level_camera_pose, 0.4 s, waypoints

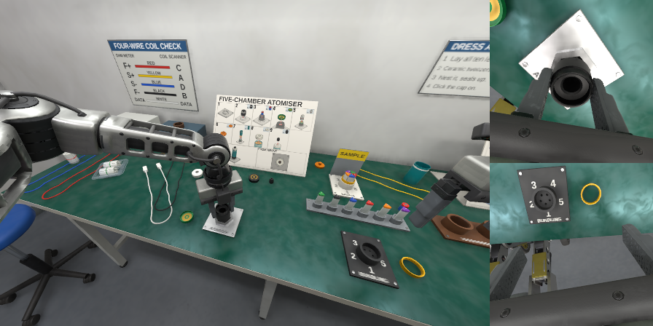R 363 248 163, 0 100 0, 99 0 -12, 110. L -66 400 305, 0 100 0, 92 0 39, 43. Base. Head 7 37. Camera 451, 0 60 80, 100 0 0
R591562291500600500599500488110 L484600326500600500592500539043 B500500500 E500500

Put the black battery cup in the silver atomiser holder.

L483601326500600500595500532036
